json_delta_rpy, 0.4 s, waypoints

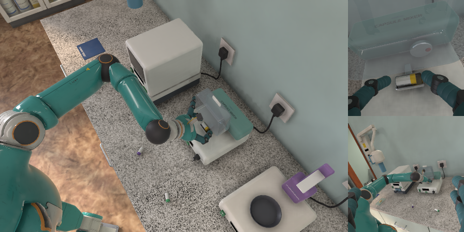R 275 -114 456, 22 97 -7, 93 -23 -28, 126, tips 0 -75 146, 12 74 147, -12 74 147. L 518 477 113, 54 57 -62, 57 -79 -22, 80, tips 0 31 145, 12 -102 129, -12 -29 146. Camera 527 43 911, -14 48 -87, 97 24 -2

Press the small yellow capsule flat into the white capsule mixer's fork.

{"right": {"position": {"x": 0.1, "y": 0.0, "z": -0.1}, "rotation": {"roll": 0.0, "pitch": -0.1, "yaw": 0.0}}, "left": {"position": {"x": -4.6, "y": 6.0, "z": 11.1}, "rotation": {"roll": -0.8, "pitch": -0.7, "yaw": 0.0}, "grip": 0.61, "thumb": {"thumb_x": 0.0, "thumb_y": -2.0, "thumb_z": 0.3}, "index": {"index_x": 0.0, "index_y": -1.6, "index_z": -0.8}, "middle": {"middle_x": 0.0, "middle_y": 1.2, "middle_z": 0.1}}}
